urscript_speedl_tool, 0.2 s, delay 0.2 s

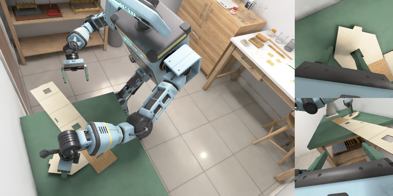R -206 936 788, 32 29 -90, -94 0 -33, 110. L -146 935 295, -10 99 -10, 2 11 99, 66. Base. Camera 1759, 17 78 60, 98 -22 0

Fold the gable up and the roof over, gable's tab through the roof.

speedl(in_tool([-0.109, 0.056, 0.082, 0.04, 0.00, -0.01]), a=5) # right
rq_move(0) # right
speedl(in_tool([0.002, 0.005, 0.022, -0.06, -0.03, -0.07]), a=5) # left
rq_move(155) # left
set_base([0.000, 0.000, 0.00])
